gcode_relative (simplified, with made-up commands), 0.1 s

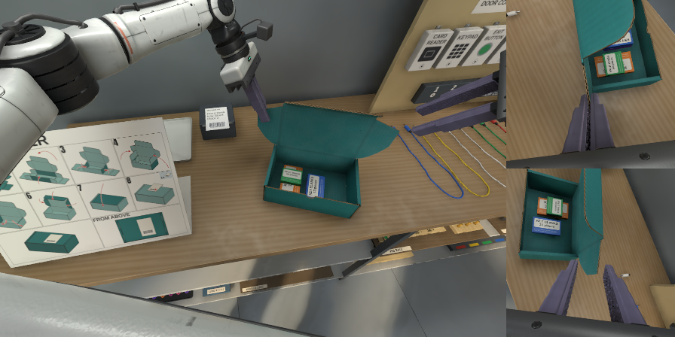R 548 -267 268, 39 42 -82, 92 -20 33, 40. L 614 63 179, -3 -42 -91, -100 8 0, 2. Base. Head 10 52. Camera 144 13 554, 61 11 -79, 17 -98 0

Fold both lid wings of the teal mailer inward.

T1 G91 G1 X10.5 Y-0.7 Z-7.9 A0.0 B4.6 C2.8 S39.8
T2 G91 G1 X0.0 Y0.0 Z0.0 A0.0 B0.0 C0.0 S0.4
